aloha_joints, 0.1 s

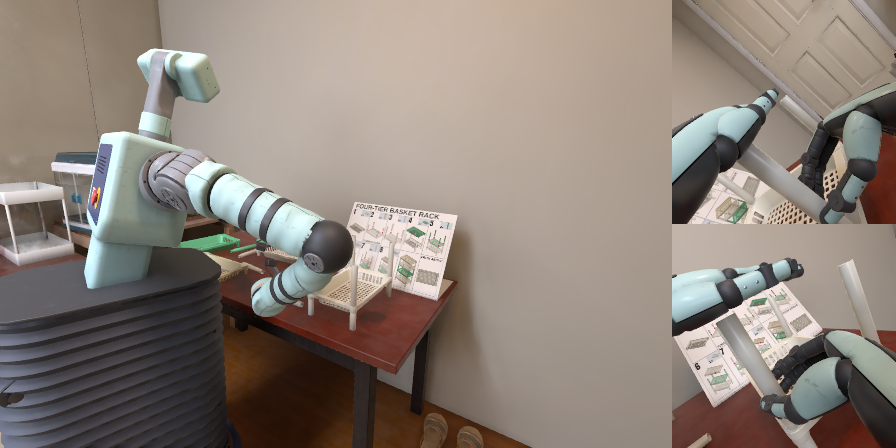R joints 53 71 -101 128 -34 -89 -133, 435 -191 729, 59 76 -26, 80 -60 7, 12, tips 13 25 105, 20 50 105, 5 49 105. L joints 71 16 -72 101 22 -53 67, 444 -208 764, 24 -41 -88, -45 76 -47, 24, tips 47 -87 62, 22 -118 84, 3 -129 86. Torso joints 131. Base. Camera -82 -909 1109, 63 74 -24, 77 -64 2
[1.236, 0.281, -1.251, 1.763, 0.391, -0.922, 1.167, 0.29, 0.047, -0.087, 0.062, 0.022, -0.118, 0.084, 0.003, -0.129, 0.086, 0.928, 1.247, -1.768, 2.233, -0.591, -1.551, -2.320, 0.15, 0.013, 0.025, 0.105, 0.020, 0.050, 0.105, 0.005, 0.049, 0.105, 0.131, 0.000, 0.000, 0.000]

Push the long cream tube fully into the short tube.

[1.233, 0.279, -1.253, 1.758, 0.386, -0.917, 1.166, 0.29, 0.048, -0.087, 0.063, 0.022, -0.120, 0.081, 0.003, -0.129, 0.086, 0.924, 1.240, -1.768, 2.226, -0.596, -1.556, -2.320, 0.00, 0.013, 0.040, 0.100, 0.019, 0.044, 0.103, 0.005, 0.040, 0.101, 0.131, 0.000, 0.000, 0.000]
